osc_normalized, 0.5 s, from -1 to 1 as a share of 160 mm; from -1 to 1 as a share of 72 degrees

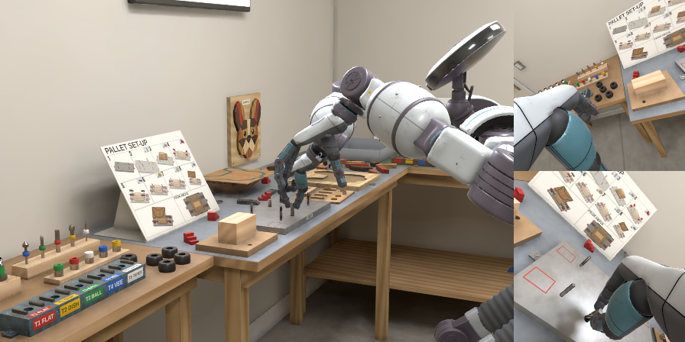R 641 -143 63, -1 -20 -98, 93 -36 7, 0, tips 21 44 153, 24 72 155, 9 55 80. L 572 329 228, 1 0 -100, -100 0 -1, 119, tips 22 14 152, 30 -130 154, 6 -130 154. Base. Camera 542 1976 555, 10 -98 -18, -100 -10 -1

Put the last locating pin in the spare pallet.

[0.000, -0.001, -0.029, 0.000, 0.000, 0.000, 1.00, 0.000, 0.000, 0.000, 0.000, 0.000, 0.000, 0.000, 0.000, 0.000, 0.000, 0.000, 0.000, 0.000, 0.000, 0.000, -1.00, 0.000, 0.000, 0.000, 0.000, 0.000, 0.000, 0.000, 0.000, 0.000, 0.000, 0.000, 0.000]
